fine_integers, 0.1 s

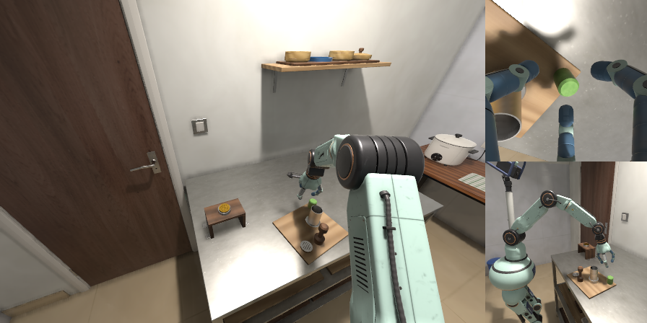R 592 -257 134, 26 -13 -96, 46 -85 24, 59, tips 0 -39 147, 32 18 147, -32 18 147. Base. Camera 56 189 733, 81 -20 -55, -24 -97 0
59227,-25659,13447,28306,7523,3325,5894,0,-3921,14670,3177,1825,14658,-3165,1830,14653,0,0,0

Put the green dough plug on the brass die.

59073,-29823,13096,28537,5217,3659,5977,0,-3823,14666,3304,1913,14658,-3287,1920,14653,-5,-2,0
